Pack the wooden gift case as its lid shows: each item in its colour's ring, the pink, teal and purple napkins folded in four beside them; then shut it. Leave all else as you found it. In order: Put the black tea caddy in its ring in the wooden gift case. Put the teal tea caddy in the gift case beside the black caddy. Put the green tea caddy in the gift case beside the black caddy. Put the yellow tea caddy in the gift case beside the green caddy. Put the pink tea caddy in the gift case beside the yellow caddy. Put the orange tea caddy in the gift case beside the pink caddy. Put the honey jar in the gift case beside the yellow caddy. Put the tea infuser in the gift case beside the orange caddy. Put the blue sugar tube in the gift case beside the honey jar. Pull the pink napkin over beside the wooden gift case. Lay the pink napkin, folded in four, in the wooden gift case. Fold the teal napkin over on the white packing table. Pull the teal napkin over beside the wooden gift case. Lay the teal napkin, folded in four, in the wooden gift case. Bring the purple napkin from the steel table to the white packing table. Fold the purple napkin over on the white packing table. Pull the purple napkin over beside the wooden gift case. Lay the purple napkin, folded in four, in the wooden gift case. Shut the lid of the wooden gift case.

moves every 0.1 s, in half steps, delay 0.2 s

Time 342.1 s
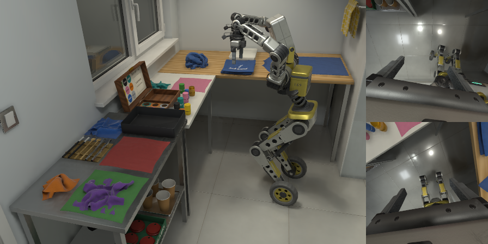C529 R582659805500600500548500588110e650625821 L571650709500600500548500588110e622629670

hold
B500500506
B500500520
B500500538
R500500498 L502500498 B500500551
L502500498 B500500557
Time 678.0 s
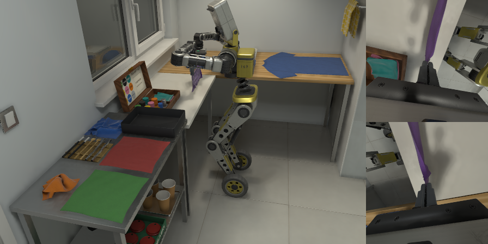C529 R519701857500600500404500527002e566659911 L503702800500600500597500474002e481648731

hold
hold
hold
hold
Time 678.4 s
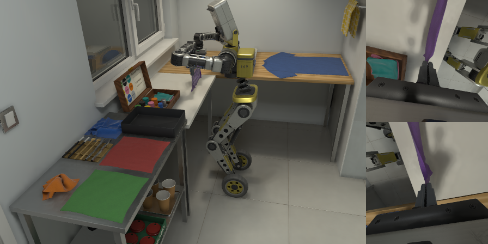C529 R519701857500600500404500527002e566659911 L503702800500600500597500474002e481648731

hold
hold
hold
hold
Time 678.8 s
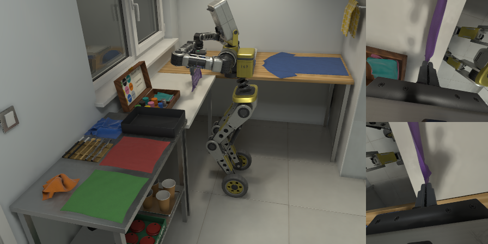C529 R519701857500600500404500527002e566659911 L503702800500600500597500474002e481648731

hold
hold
R500504500 L500504500
R500508500 L500508500
R500514500 L500514500
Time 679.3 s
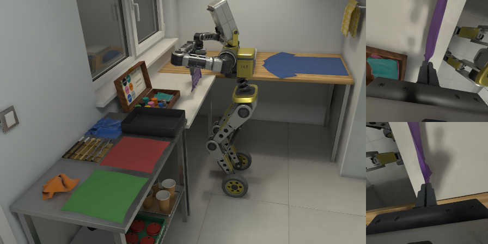C529 R519701857500600500404500527002e566660911 L503702800500600500597500474002e481648731

R500520500 L500520500
R498526500 L500524500
R498528500 L500526500
R500528500 L500528500
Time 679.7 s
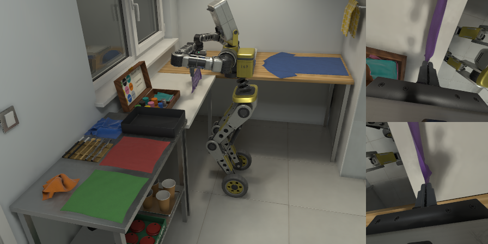C529 R519705857500600500404500527002e566661911 L503705800500600500597499474002e480650732

R500528500 L500528500
R500524500 L500524500
R500522500 L500522500
R500516500 L500516500
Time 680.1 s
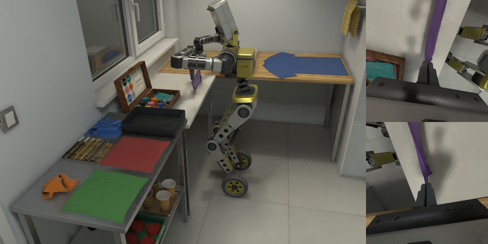C529 R519711857500600500404500527002e567663911 L503711800500600500597499474002e480654732

R498510500 L500510500
hold
hold
R500500500
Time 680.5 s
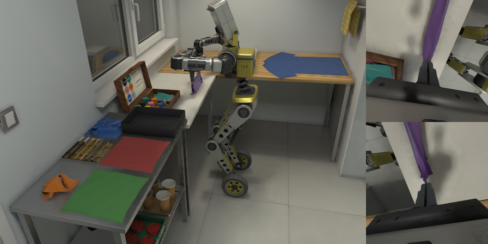C529 R519715857500600500404500527002e567664911 L503715800500600500597499474002e480655732

hold
R500498500 L498498500
R498486502 L497488503
R493474504 L493474506
R489460506 L489458506
R486450509 L485450507e504468501
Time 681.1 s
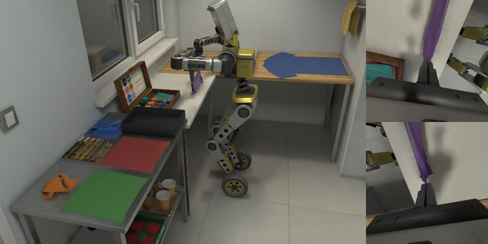C529 R518712858500600500404500527002e567663911 L503712801500600500597500474002e480654732

R480454511 L482454512
R476464513 L478464513
R471480517 L471480517500500502500
R463490520 L463490520
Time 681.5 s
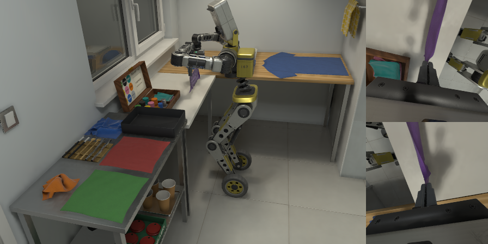C529 R514702860500600500404500527002e564660910 L498702803500600500597499474002e481648733

R455496526502498502500 L453496527500500502500
R443498531503498503500e480492494 L444498533501502504500
R436498536501500504500 L436498534
R430496538501500506500 L432496537501500504500
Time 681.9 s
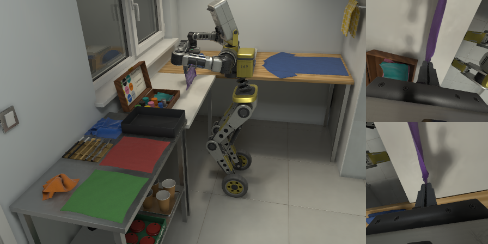C529 R504700866499600501403499526002e560659909 L488700808499600500596501474002e481649737

R430498538 L431498540501498506500
R431498540501500506500 L431498540503500505500e507496533
R434498537 L434498535503500505500
R442498533503500503500 L440498534
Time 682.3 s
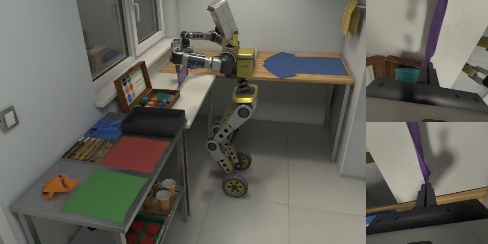C529 R488700874496600501403496526002e553659907 L473700817496600501596504474002e482649745

R451500527503500503500 L451500529501500504500
R460502521 L462502523
R470510515 L473510516
R482522510 L482520510
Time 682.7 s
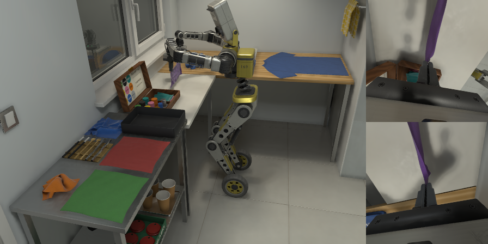C529 R477700880494600502404494526002e547659903 L462700823494600501596506474002e484650753

R501528504501500504500 L498526502500500502500
R518526496 L516528497501500504500
R529524492501502506500 L529526492501500506500
R535528490501500506500 L535528490503500505500
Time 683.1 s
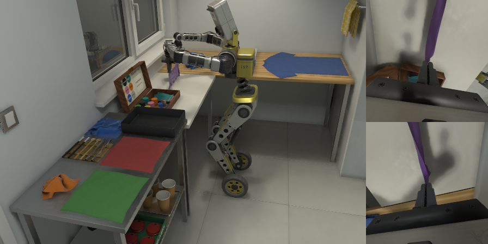C529 R477705881493600502404492526002e548662904 L461705824492600502596508474002e484653753

R537528490501500506500e536504517 L537528490503500505500
R535530490501500506500 L535530490501500506500e495502479
R537530490501500506500 L534532488501500506500
R539534490502500508500 L537532490502500508500
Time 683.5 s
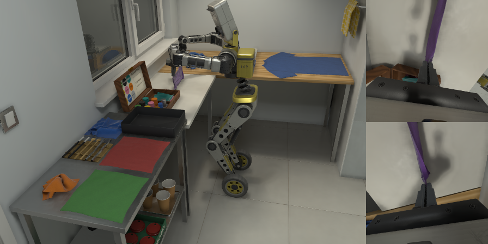C529 R484711879488599504404487526002e556663908 L469712822487599503596513474002e482654748

R539534490502500508500 L539534490502500508500
R541536489502500508500 L541534489502500508500
R539536490502500508500 L541534489502500508500
R539534490502500508500 L541534489502500508500
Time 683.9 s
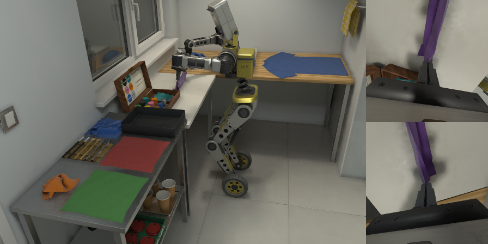C529 R493719877482598505405481526002e565666911 L477719819481598505595519474002e481656745

R539532490502500508500 L539534490502500508500
R539532490502500508500 L536532488502500508500
R535530490502500508500 L535530490504500507500e501502506
R533528491502500508500 L533528491504500507500e502506510
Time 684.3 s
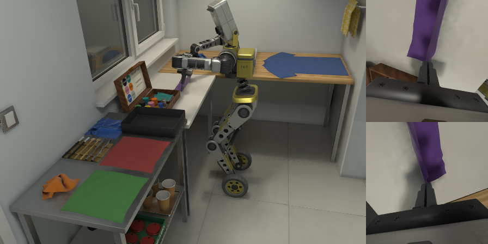C529 R502727874476597507407475525002e574668912 L486726817475597506593526475002e481659745

R529524492501500506500 L529524492501500506500
R525522493501500506500 L525524493501500504500
R521522495503500503500 L521522493501500504500
R520518496503500503500 L520518496501500504500
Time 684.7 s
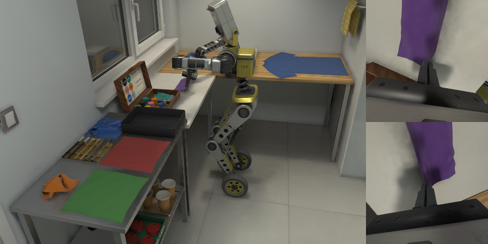C529 R508732872470595508408469525002e580668912 L493732815471595508592530475002e481661747

R518516496501500504500 L518516496501500504500
R518516496 L516514497501500504500
R515512495500500502500 L513512495
R513506495500500502511 L513508495500500502511
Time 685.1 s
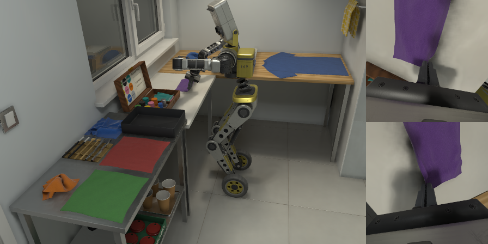C529 R512736872468594509409467525002e583669912 L497736814468594509591533475002e482663749

R514502497500500502500 L513502495
R514500497500500502513 L514500497500500500521
R514498497500500500500 L514498497
R514496497 L514496497
